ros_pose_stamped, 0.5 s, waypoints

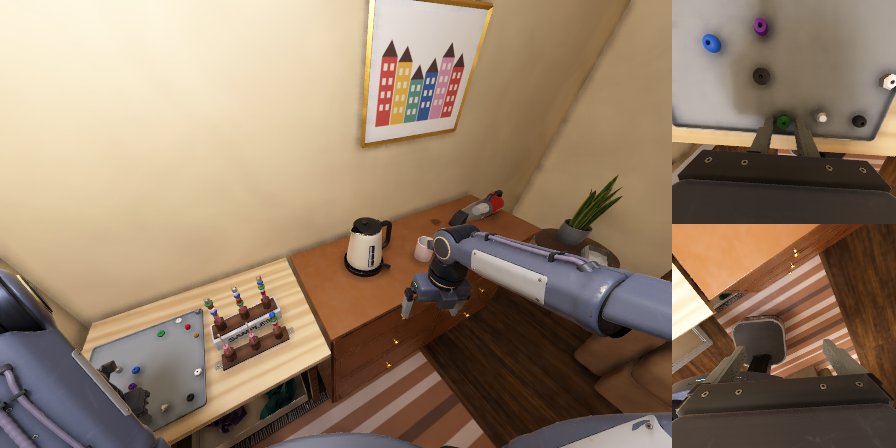R 364 -253 1063, 0 -1 -100, 0 -100 1, 110. L 236 485 830, 0 0 -100, 41 -91 0, 31. Base. Camera 59 -4 1568, 80 -4 -60, -5 -100 0
right_pose: {position: {x: 0.3644, y: -0.2529, z: 1.0629}, orientation: {x: 1.000, y: -0.001, z: 0.002, w: 0.003}}
right_gripper: {position: 0.1100}
left_pose: {position: {x: 0.2360, y: 0.4846, z: 0.8301}, orientation: {x: -0.978, y: -0.209, z: 0.000, w: 0.000}}
left_gripper: {position: 0.0307}
base: {forward: 0.0000, left: 0.0000, turn_left: 0.000}

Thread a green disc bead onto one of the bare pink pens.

right_pose: {position: {x: 0.3643, y: -0.2533, z: 1.0629}, orientation: {x: 1.000, y: -0.002, z: 0.004, w: 0.004}}
left_pose: {position: {x: 0.2359, y: 0.4850, z: 0.8179}, orientation: {x: -0.978, y: -0.207, z: 0.001, w: -0.002}}
base: {forward: 0.0002, left: -0.0001, turn_left: 0.000}
